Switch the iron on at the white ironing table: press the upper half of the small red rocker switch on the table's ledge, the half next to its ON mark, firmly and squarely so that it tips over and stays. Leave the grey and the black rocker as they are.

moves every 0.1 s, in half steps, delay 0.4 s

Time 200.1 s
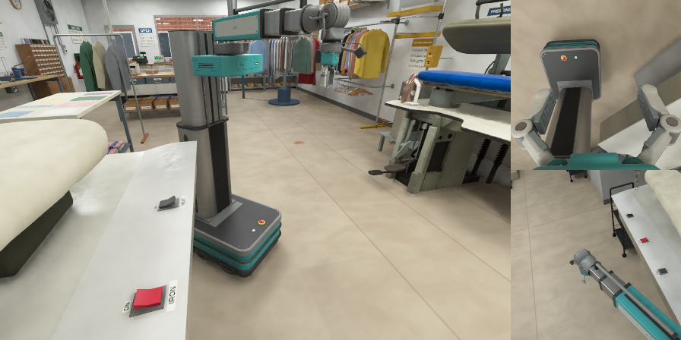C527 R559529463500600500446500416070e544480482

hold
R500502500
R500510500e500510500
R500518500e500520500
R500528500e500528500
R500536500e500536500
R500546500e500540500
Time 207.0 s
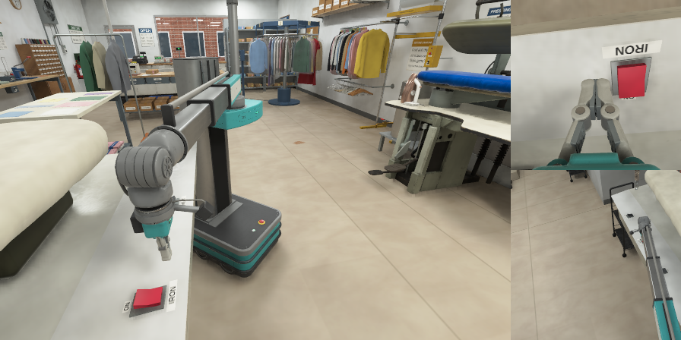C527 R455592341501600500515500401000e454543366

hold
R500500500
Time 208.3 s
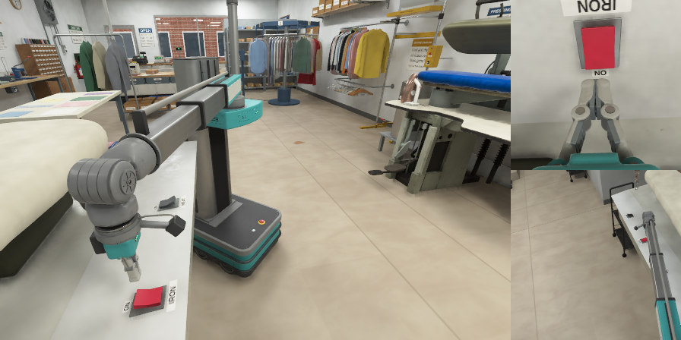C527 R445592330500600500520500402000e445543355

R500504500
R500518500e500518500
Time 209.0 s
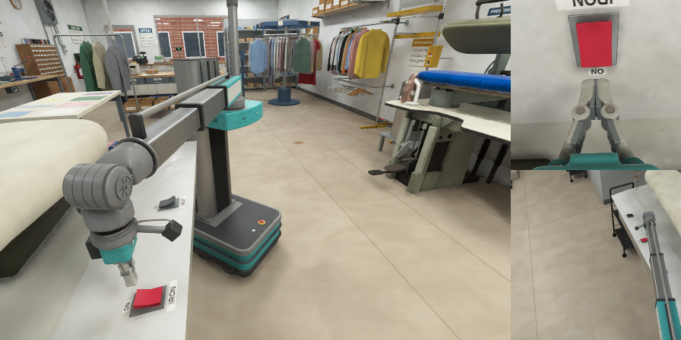C527 R444595329500600500521500402000e444545354

hold
hold
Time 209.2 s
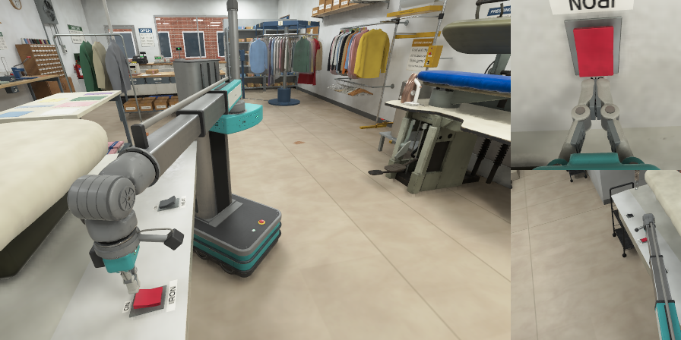C527 R444598329500600500521500402000e444549354

R500502500
hold
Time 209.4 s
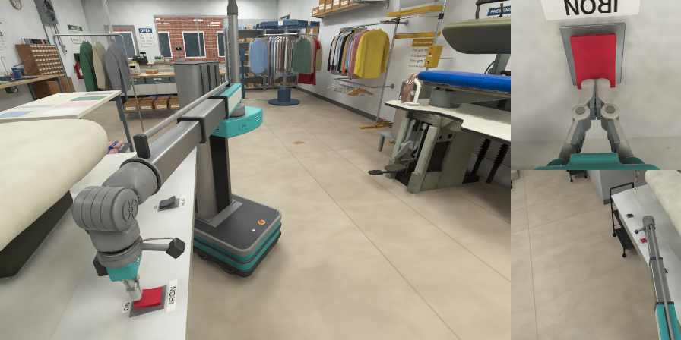C527 R443604329500600500520500402000e444554354

hold
hold
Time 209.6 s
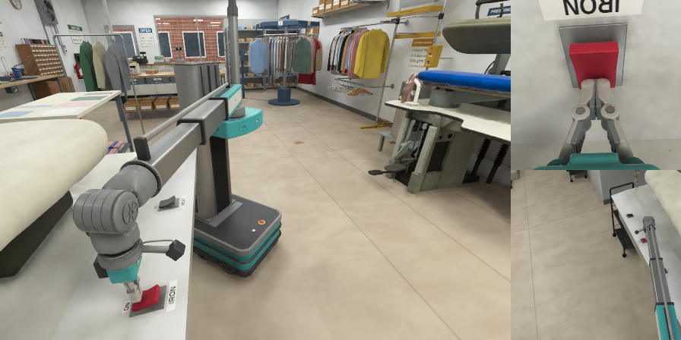C527 R443605329500600500520500402000e444556354

hold
hold
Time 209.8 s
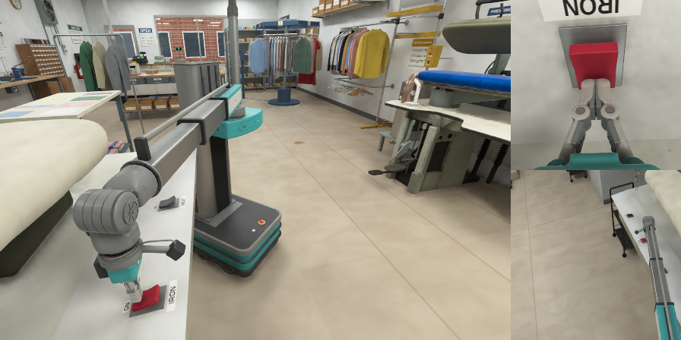C527 R443605329500600500521500402000e444556354

R498498499
R498488499e500486500
R500470500e500470500
R500454503e502460501
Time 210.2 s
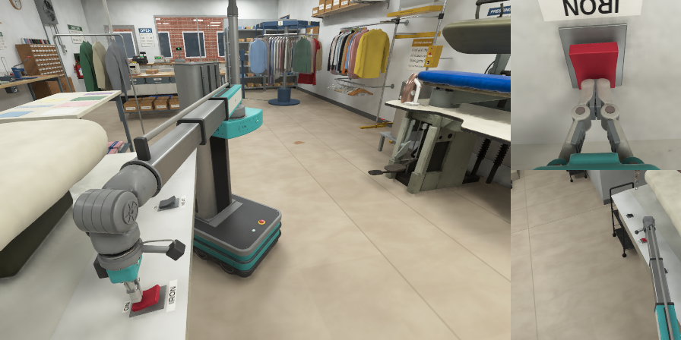C527 R443605329500600500521500402000e444556354

R500444500e500456500
R500440500e500456500
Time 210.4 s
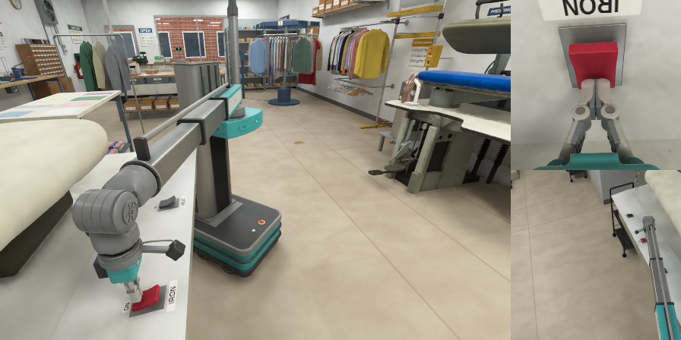C527 R443604329500600500521500402000e444556354

R500442500e500456500
R500444500e500456500
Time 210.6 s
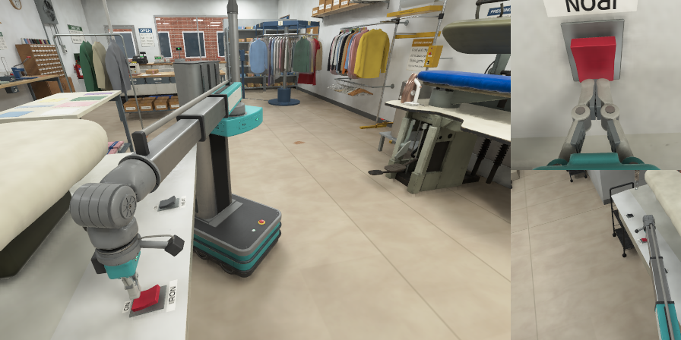C527 R443602329500600500521500402000e444553354

R500444500e500456500
R500444500e500456500
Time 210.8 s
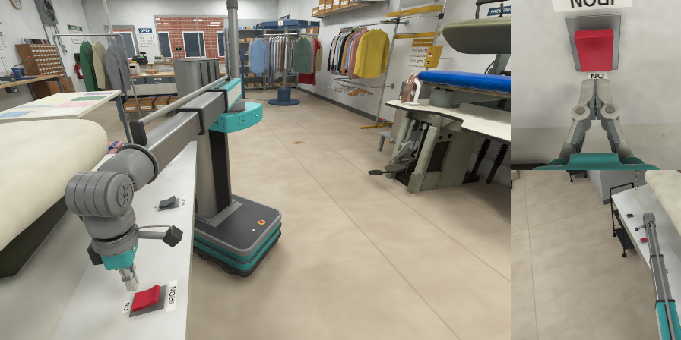C527 R443595329500600500521500402000e444548354

R500452500e500456500
R500466500e500466500
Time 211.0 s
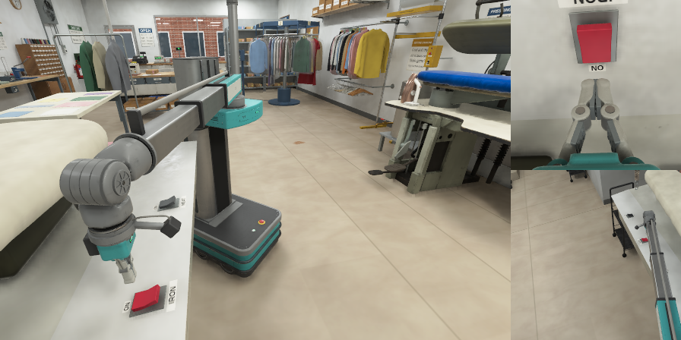C527 R443590329500600500521500402000e444543354

hold
hold
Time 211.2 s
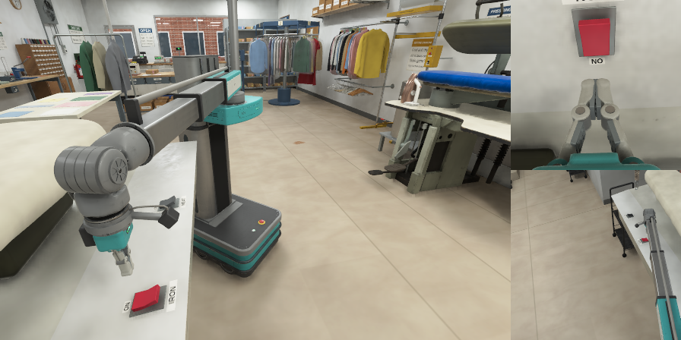C527 R443587329500600500521500402000e444538354

hold
hold
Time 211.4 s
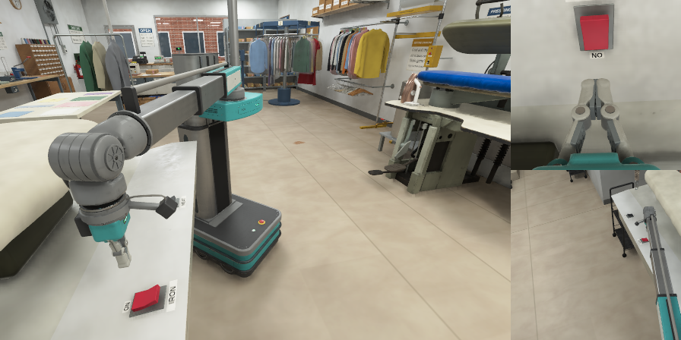C527 R443581329500600500521500402000e444533354

R500500500500500500540
R500500500500500500540
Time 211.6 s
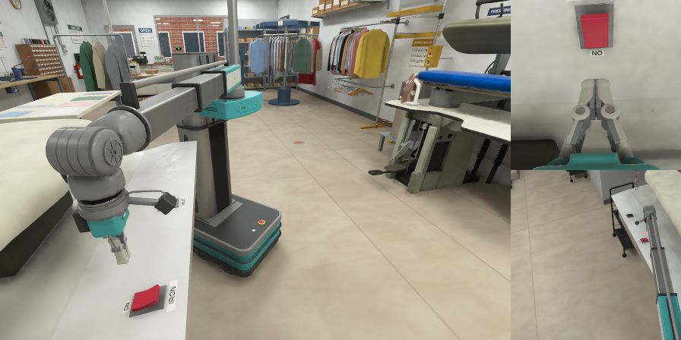C527 R443580329500600500521500402000e444531354

R500500500500500500540
R500500500500500500540
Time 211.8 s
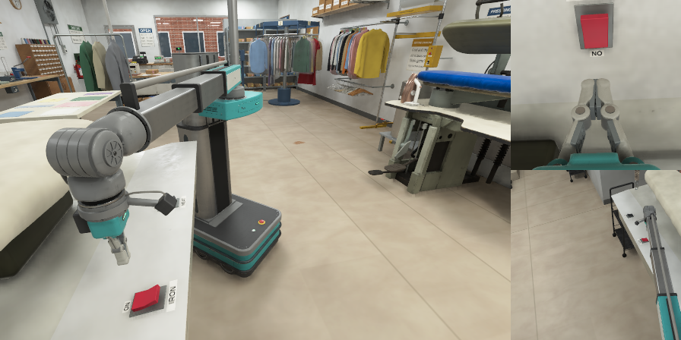C527 R443580329500600500521500402000e444531354

R500500500500500500540
R500500500500500500540
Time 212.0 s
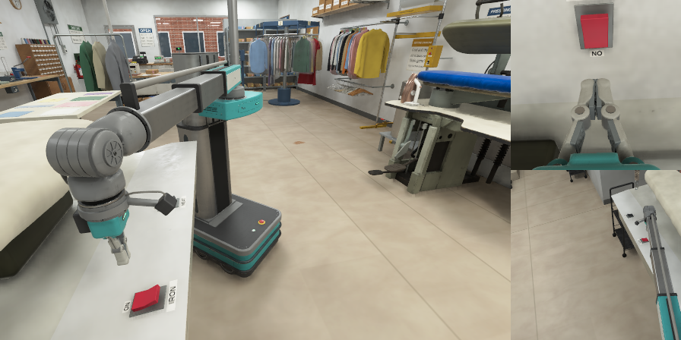C527 R443580329500600500521500402001e444531354

R500500500500500500540
R500500500500500500533
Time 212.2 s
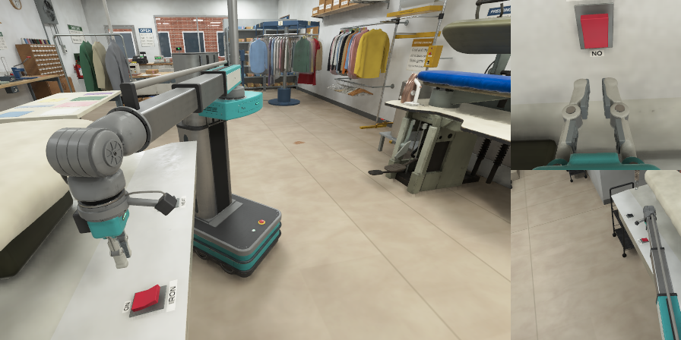C527 R443580329500600500521500402016e444531354

hold
hold
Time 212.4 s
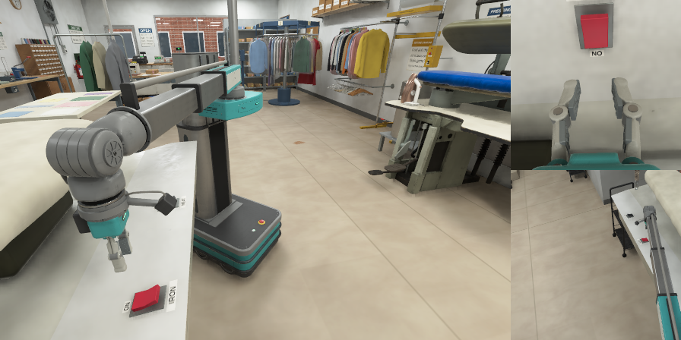C527 R443580329500600500521500402033e444531354

hold
hold
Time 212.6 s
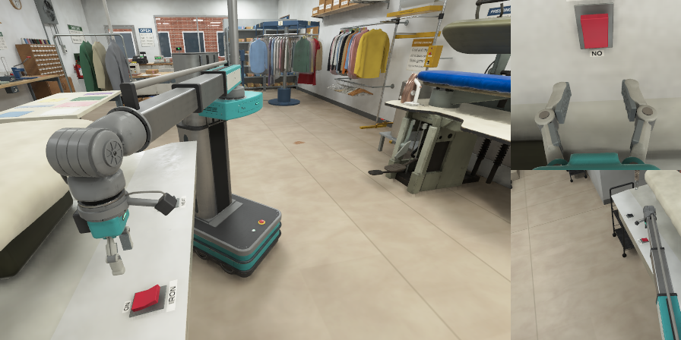C527 R443580329500600500521500402050e444531354

hold
hold
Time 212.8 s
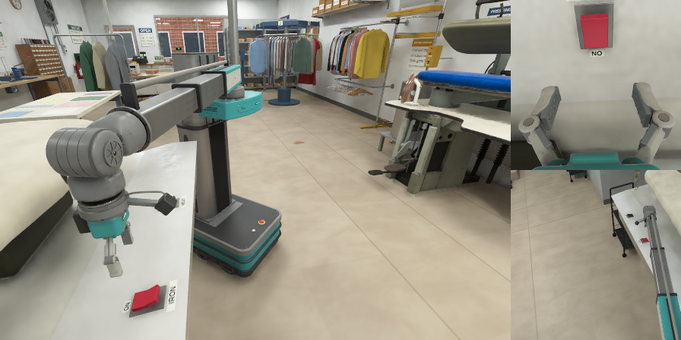C527 R443580329500600500521500402067e444531354

hold
hold
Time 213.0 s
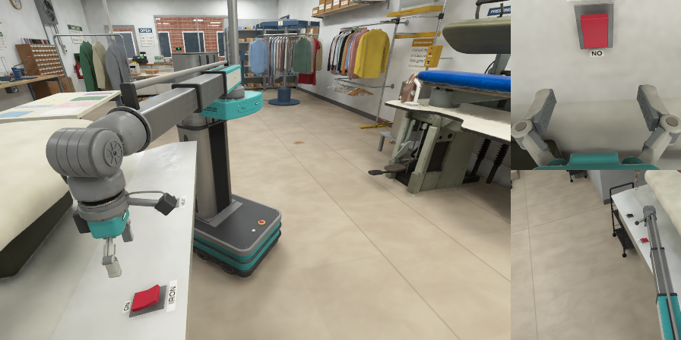C527 R443580329500600500521500402070e444531354

hold
hold
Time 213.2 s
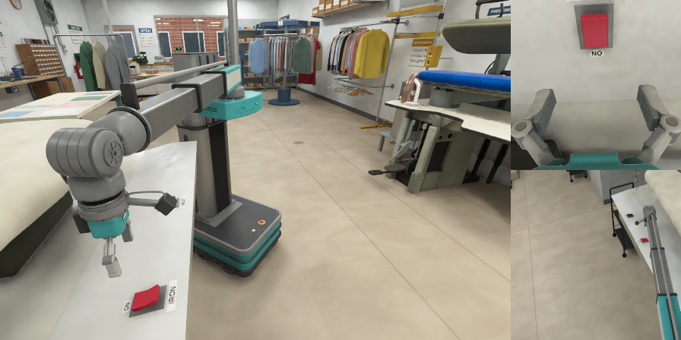C527 R443580329500600500521500402070e444531354

hold
hold
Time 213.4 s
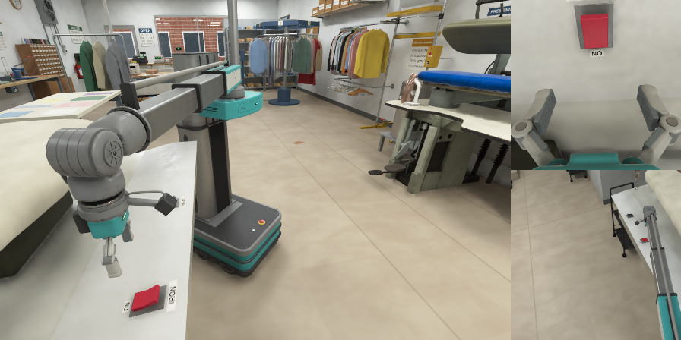C527 R443580329500600500521500402070e444531354

hold
hold
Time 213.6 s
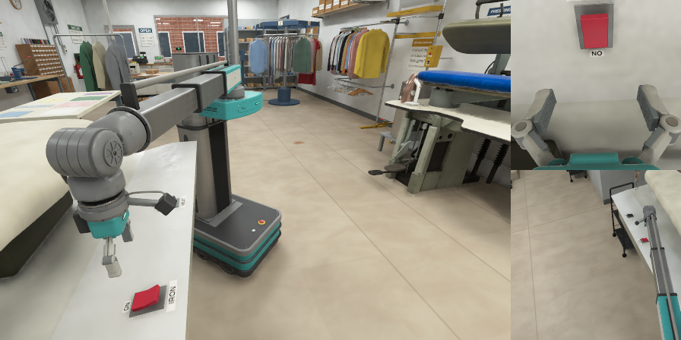C527 R443580329500600500521500402070e444531354

done
